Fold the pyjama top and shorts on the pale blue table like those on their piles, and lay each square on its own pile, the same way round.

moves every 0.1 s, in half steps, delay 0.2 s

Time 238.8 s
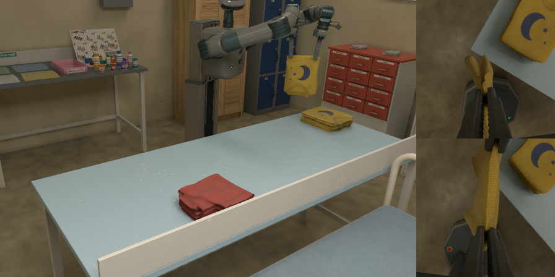C523 R625610841506600498476499403007e589556766 L659610834489599502476499403008e665553917

hold
hold
hold
hold
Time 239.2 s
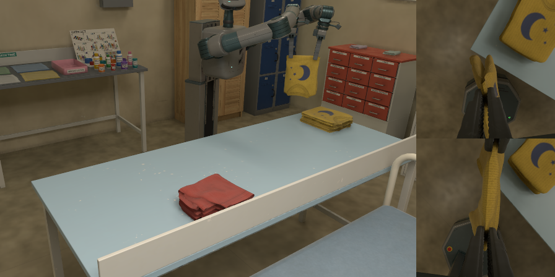C523 R625610841506600498476499403007e589556766 L659610834489599502476499403008e665553917

hold
hold
hold
hold
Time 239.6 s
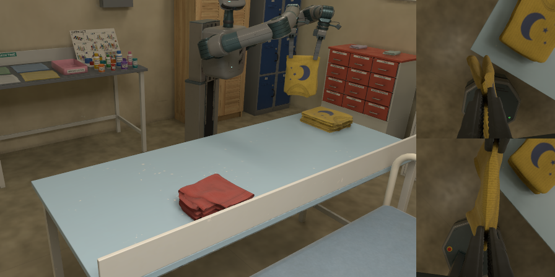C523 R625610841506600498476499403007e589556766 L659610834489599502476499403008e665553917

hold
hold
hold
hold
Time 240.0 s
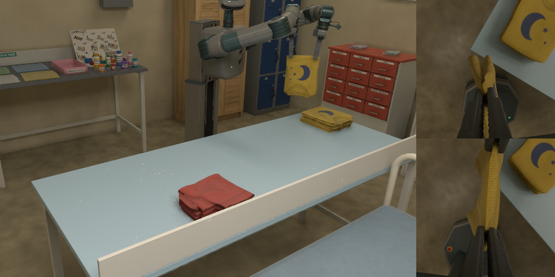C523 R625610841506600498476499403007e589556766 L659610834489599502476499403008e665553917

hold
hold
hold
hold
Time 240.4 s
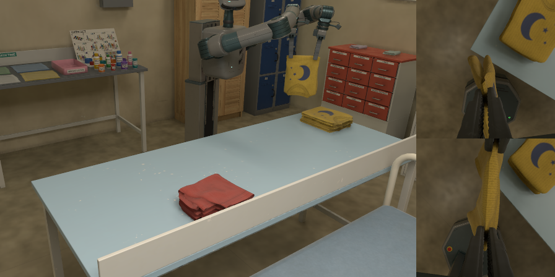C523 R625610841506600498476499403007e589556766 L659610834489599502476499403008e665553917

R497498497 L499498499
R500498494501498499500 L500498497501498499500
R502498489501494499500 L503496494501494499500
R505498483501492499500 L504496490501492499500
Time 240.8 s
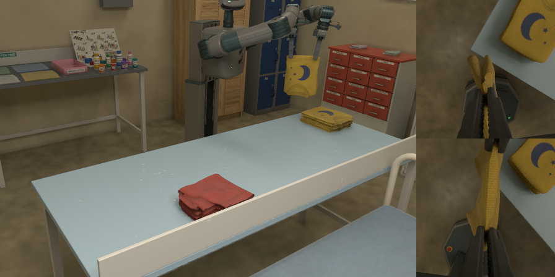C523 R625610841506600498476499403007e589556766 L659610834489599502476499403008e665553917

R506496476500490500500 L508496485500490500500
R507496471500488500500 L512496484500488500500
R511494464500486500500 L515496481500486500500
R515496460500484500500 L516496479500484500500
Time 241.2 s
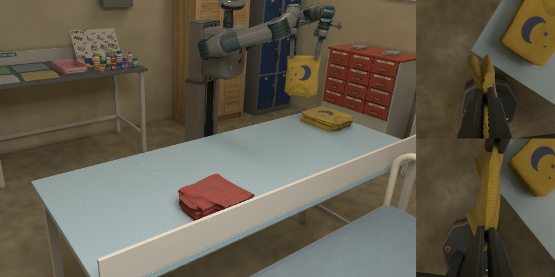C523 R626610839507600499480500402007e588557764 L660610833490599502480500402007e665552916

R517496454500482500500 L519494476499480499500
R519496449500478500500e481504467 L520494472499480499500
R523496445500478500500e474490466 L524494470499478499500
R524494441499476499500e473490465 L524496468500476500500
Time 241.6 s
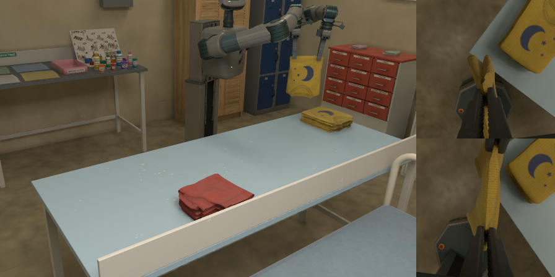C523 R629609832507600499488500401007e586559760 L663609830489599501488500401007e665552913

R527494438499476499500e477502466 L526496465501474499500
R529494432499474499500e481514464 L528496463501474499500
R532496429500472500500 L528496460500472497500
R533496425500472500500 L529496459499472499500
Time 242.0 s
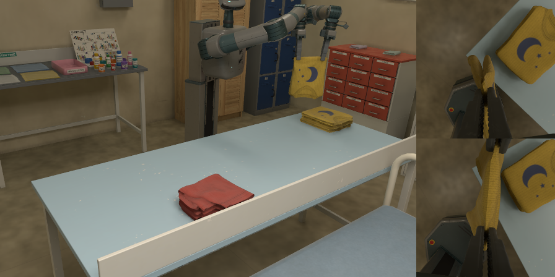C523 R633609823507600500501500400007e582558755 L667609825489599500501500400007e665552909

R536496425500472500500 L530496457499472499500
R537496423499472499500 L532496456499472499500
R538496422499470499500e486510477 L532496453499472499500
R540498420496470499500e481494480 L531496450497470497500
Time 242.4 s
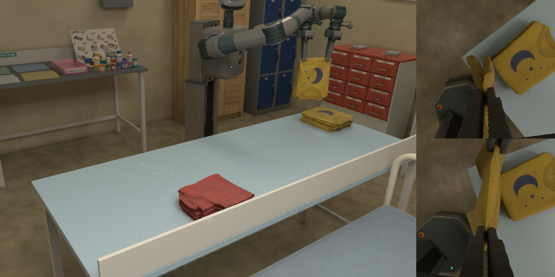C523 R638609812507600501516500401007e580561750 L672609818490599498516500401007e664552904

R541498419496470499500e481490483 L531496450496470499500
R542496417494472497500e487494488 L533496449494470497500
R542496417494472497500e492504490 L533498449494472497500
R545496417493474496500e498510493 L534498447493472496500
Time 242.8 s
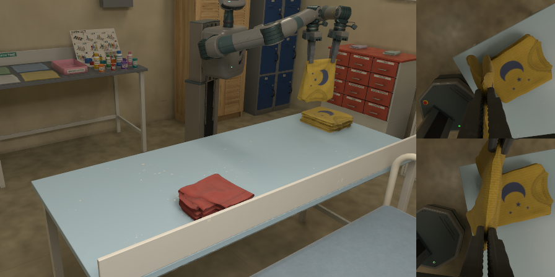C523 R645609799507600501531499405007e577562746 L678608810490599496531499405007e663552897

R545498417491474495500e500510494 L533498446493474496500
R547498418491474495500e503512497 L533498446491474495500
R545498420490476493500e501508499 L531498445491476495500
R546498423490476493500 L531498445490476493500
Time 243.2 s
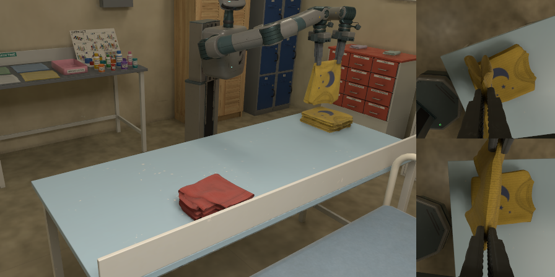C523 R652608786508600499544495410007e576562745 L683608802493599491544495411007e662552890

R544498424490478493500 L531498445491478492500
R543498426490480493500 L531498445490480491500
R542498427488482492500 L531498445490482491500
R542498430490484491500 L531498445490484491500
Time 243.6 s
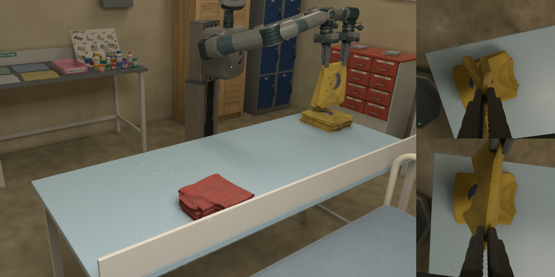C523 R659608774511599495555490417007e576563744 L688608793497599486555490417007e661553883

R539498433490488491500 L530498446488486492500
R539498436490490491500 L530496446490490491500e484510446
R535498440490492491500 L530496446490492491500e483512444
R534496444490494491500 L528496448490494491500e484514443
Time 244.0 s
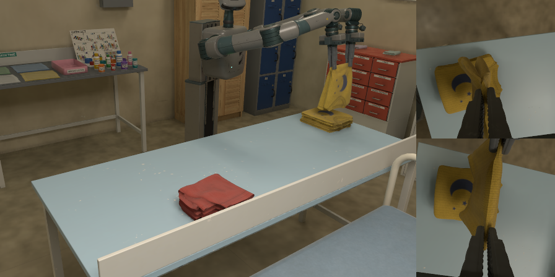C523 R666609763516598492561484423007e576564744 L693609785502598480561483423007e659554877

R531498447490496491500 L529498450490496491500e484516446
R529500450491498492500 L527502452490498491500
R526504453491500492500 L526506456491498492500
R526508456491500492500 L525508458491500492500
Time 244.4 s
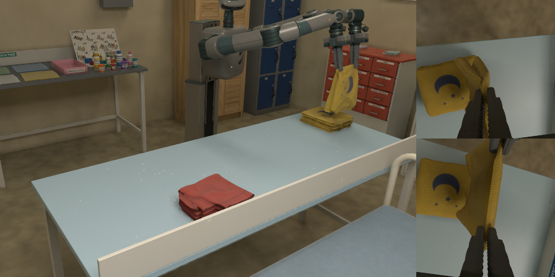C523 R671609754520597487563477425007e577564745 L698608776507597476562477425007e656556870

R522510461491500492500 L524512462493500493500
R519512464491500492500 L521512465493500493500
R517512469493500493500 L517514469493500493500
R514514472494500495500 L514514472493500493500
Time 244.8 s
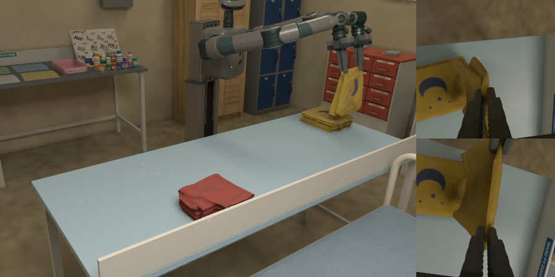C523 R676610747524596483562471427007e577566745 L702610769510595472562472427007e654558864

R512514478496500496500 L512514478494500495500
R510512482496500496500 L509512484
R506508487 L507508490496498496500
R505506491497500497500 L501506493
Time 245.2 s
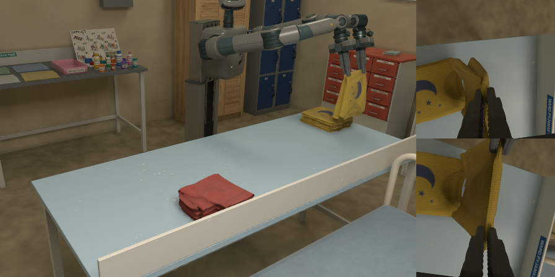C523 R678613743526594480561468427007e578567744 L705613765513594469561467427007e653561860

L500502497
hold
hold
hold
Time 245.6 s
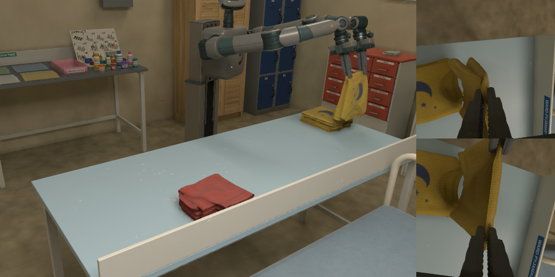C523 R679614741527594479560466428007e578568744 L706614763514593467561466428007e653562859

hold
hold
hold
R496496504 L496498504
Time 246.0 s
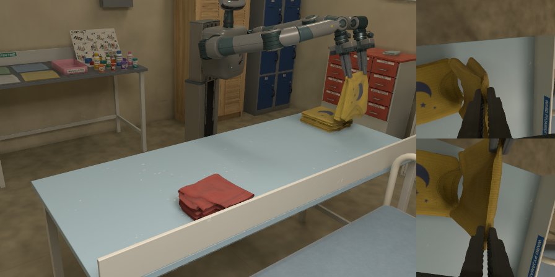C523 R679614741527594479560466428007e578569744 L706614763514593467561466428007e653563859

L496498504500500500500
hold
hold
hold
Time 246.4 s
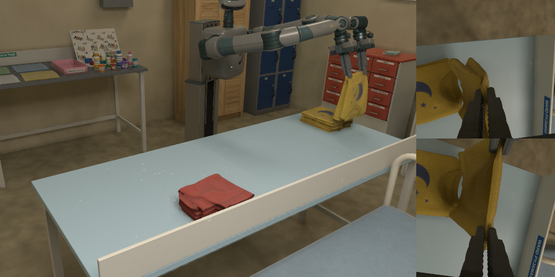C523 R679614741527594479560466428007e578569744 L706614763514593467561466428007e653562859

R499498501 L497498503
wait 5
R503504494497500497500 L503504497497500497500
R508510488494498495500 L508510491496500496500
R512516484491498495500 L511518488493500493500
R513520485490498493500 L512520487491502492500
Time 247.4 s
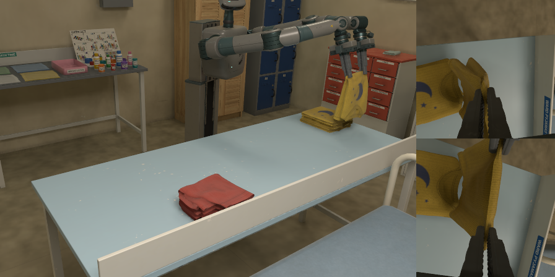C523 R679614741528594479560466428007e578569744 L706614763514593467561466428007e653563859

R511524488491500492500 L509522490491502492500
R507526493491500492500 L508524494490500493500
R503528497493500493500 L504528498491500495500
R500532500494500495500 L500532500491500495500
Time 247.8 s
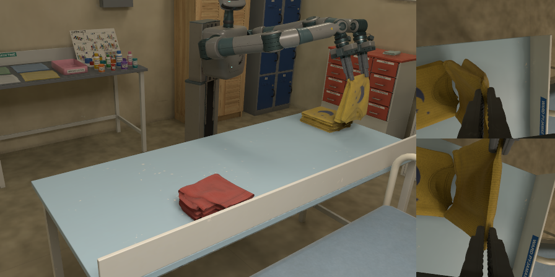C523 R682617738530592474560461430007e578571743 L708617761517592464559461429007e654565860

R499534501494500495500 L496536504494500495500
R494538503494500495500 L495538506494500495500
R493538505 L492536506494500495500
R490536508496500496500 L490534508
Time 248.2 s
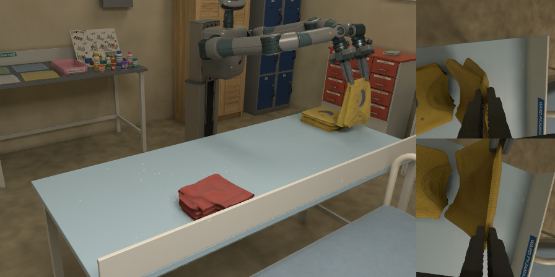C523 R682622738533590471558456431006e577574741 L709622760520589460558456431007e658566864

R489530512496500496500 L489530512496500496500
R487524515496500496500 L487526515496500496500
R483520519496500496500 L481520521496500496500
R477518525496500496500 L474516525496500496500
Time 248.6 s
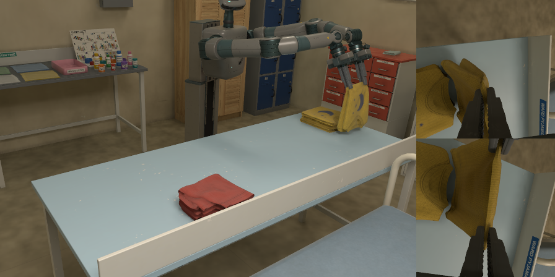C523 R682628739535588469557453432006e575577739 L708628761522588458557453432007e660568869

R472516531496500496500 L471514533494500497500
R468514536496500496500e491506489 L467514537494500497500
R465514539e488502489 L465514541494500497500e514488550
R463514542497500497500 L463514542496500496500
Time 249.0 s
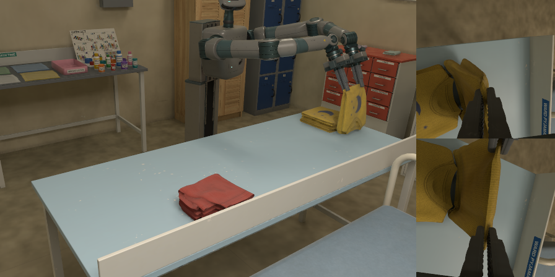C523 R679632742537587467556450434006e573579736 L705632764524586456556451433007e663567876

R461514543497500497500 L461514543
R461514543496500496500 L461514543497500497500
R464516540 L463516542497500497500
R465518539496500496500 L465516539496500496500
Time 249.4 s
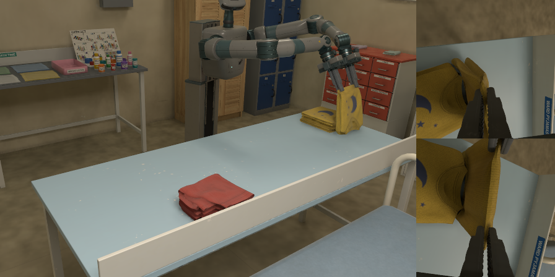C523 R674634748539585465555448435006e571579734 L700634771526585454555448435007e665564885

R468520536 L468520536496500496500
R469520534496500496500 L469522534496502496500
R471522533496500496500 L471524533496502496500
R472524531494500497500 L471526533496500496500
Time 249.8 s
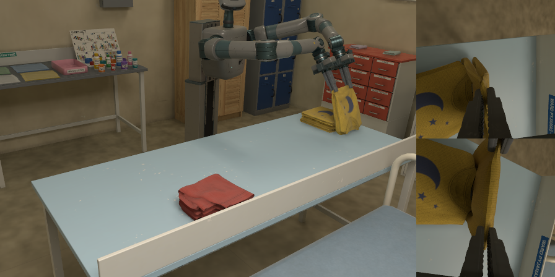C523 R669637754540584463554445436006e570580733 L695637777527583452554445436007e666562892

R472528531494500497500 L471526533494500497500
R472530531496500496500 L470528530494500497500
R472532531496500496500 L470530530496500496500e507510525
R470532530496500496500 L472532531496500496500e507512522
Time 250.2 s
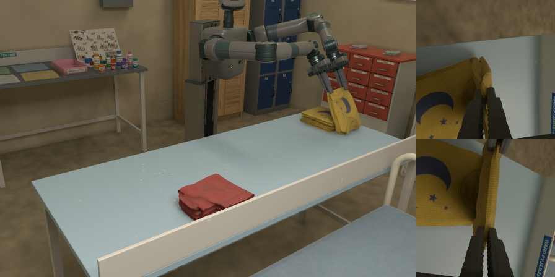C523 R665641759542582461553443437006e570582733 L691641782529582450553443437007e667563898

R472532528496500496500 L472532528496500496500
R472532528494498495500 L472532528496500496500
R473532530 L473532530496500496500
R473532530496500496500e510516509 L473532530496500496500
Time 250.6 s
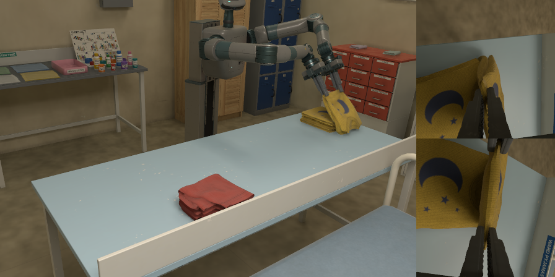C523 R661646764544580459552440439006e570585733 L687646786530580448551440439007e669564902

R475530528496500496500 L475530528496500496500
R476528527494500495500 L475528528494500495500
R474526525494500495500 L474526525494500495500
R474526525 L474528525494500495500e510530522
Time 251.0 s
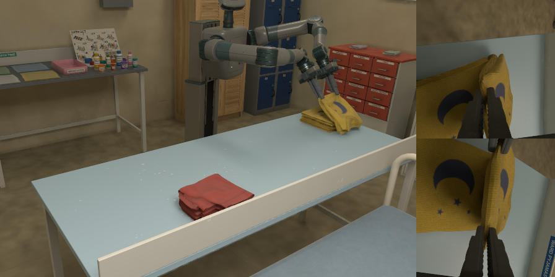C523 R657652768546578457550437440006e571587733 L683652791532578446550438440007e670569907

R474528525496500496500 L474526525
R477526525496500496500 L476526524496500496500
R476528527496500496500 L477526525496500496500
R477526525494500495500 L477526525494500495500
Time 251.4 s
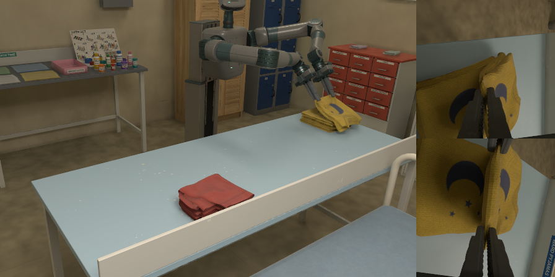C523 R653656772548575455549435442006e573590734 L680656795534575443549435442007e671573910

R476524524 L477524525494500495500
R476524524493500496500 L476524524494500495500
R477524522 L476524524496500496500
R479524524496500496500 L477524522496500496500
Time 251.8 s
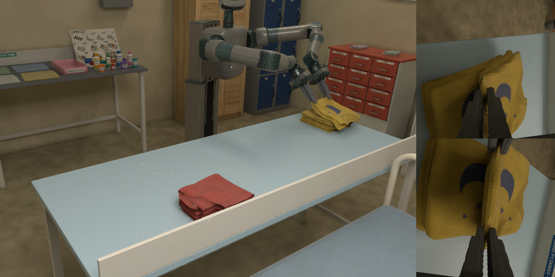C523 R650660776549573453547432444006e575593736 L677660799536573442547432444007e672579914

R478524521496500496500 L479524524496500496500
R477524522494500495500 L480524522494500495500
R478524521 L478524521
R480522522494500495500 L478524521494500495500e501534514
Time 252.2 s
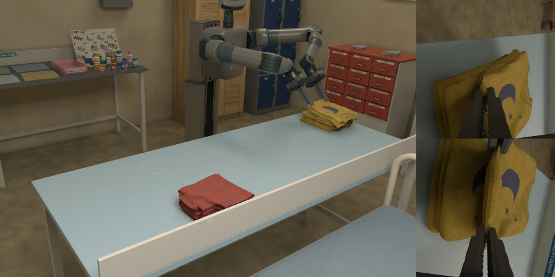C523 R647664780551571451546430446006e577597739 L674664802537571440546430445007e673584918

R481522521 L478522521e501532517
R480520519496500496500 L480520519494500495500e501530517
R485514514 L485514514e501522511
R489508509497500497500 Le500516506
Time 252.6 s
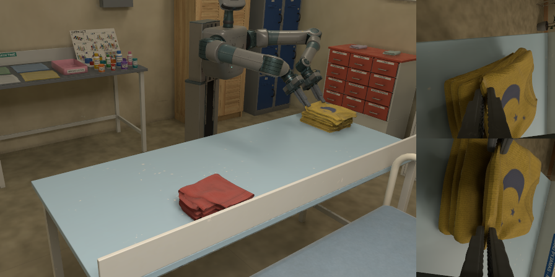C523 R644668783552568449544427448006e579601741 L671668806539568438544427447007e673590921

hold
hold
hold
hold
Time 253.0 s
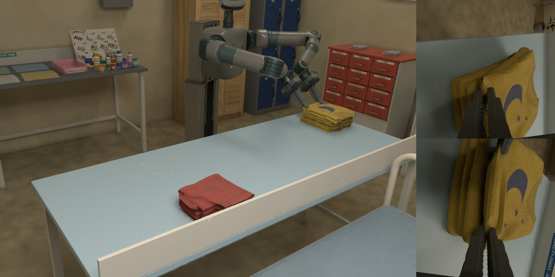C523 R643670785553567448543426449006e581603743 L669670807540566437543426449007e673593922

hold
R497498497
R497500497 L499498499
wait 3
L496498499
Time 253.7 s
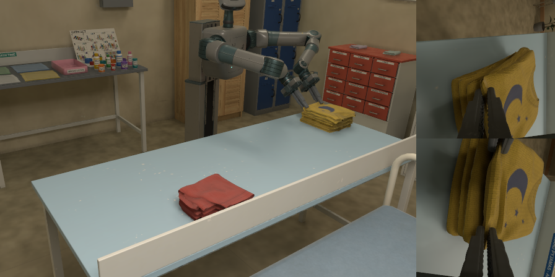C523 R643670785553567448543426449006e581603743 L669670807540566437543426449007e673593922

R494498500 L494500500
R493500502 L493500502
R493500505 L492502503
R493500505 L493500505
R493500505500502500509 L493500505501500501509
R496496502 L496496502
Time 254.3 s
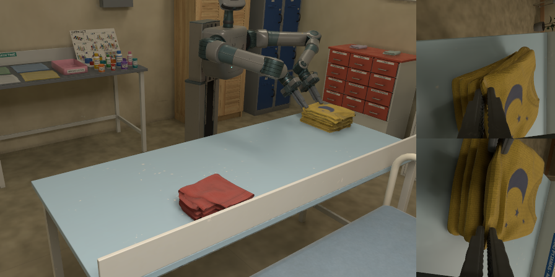C523 R642671785553567448543426449006e581603743 L669671807540566437543426449007e673593922

R500492497500500500511 L500492497500500500511
R503488494 L504488493
R504486493 L505486491
R503490494
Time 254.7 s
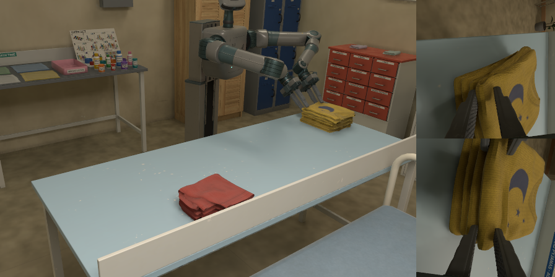C523 R642671785553567447543426449027e581603743 L668671808539567437543426448028e673593922

hold
hold
hold
hold
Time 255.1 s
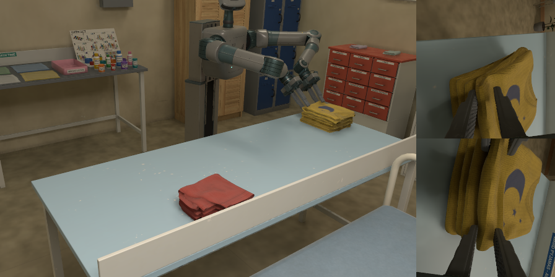C523 R643669784553567448543426449027e580602742 L669669807540567437543426449028e673592922

R496496502501502499500 L496496502
R493494505 L492494506
R488492511 L488494511
R484492515e507488507 L484492515
R480490519e512476511 L481490521
R476486524e518462519 L476486524
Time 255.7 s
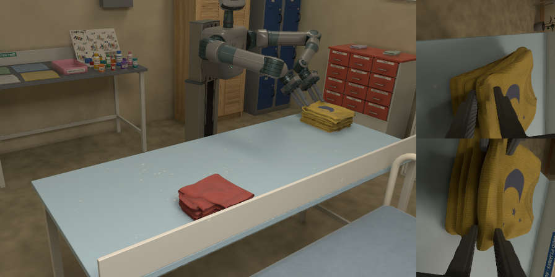C523 R642669785553567448542426448027e581602743 L669669807539567437543426449028e673592923

R473482530 L472482528
R469476534 L469474531
R466470534500500500505e527424538 L468468536500500500505
R466460534501500501500e526400540 L465458536501500501500e494470524
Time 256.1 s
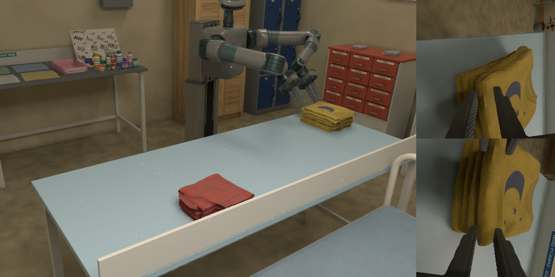C523 R639667789553567448542426448027e583598745 L666667811540566437543426449028e673592925

R466448534503500503521e522378541 L466448534503500503517e493454523
R469434529507500507500e505374534 L470434530507500507500
R474422523512500511525e487376518 L477422522512500511525
R482410514515500513500 L485410514516500512500
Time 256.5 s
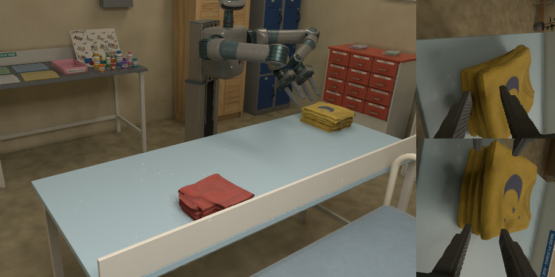C523 R635662794553567448543426448049e587586751 L661662817539567437543426449050e672588930

R490402505518500516525 L492404506519500515525
R498398496519500517500 L498398496519500515500
R505396488519500517520 L505396488519500517520
R511400485519500517500 L509398484519500517500e469396483
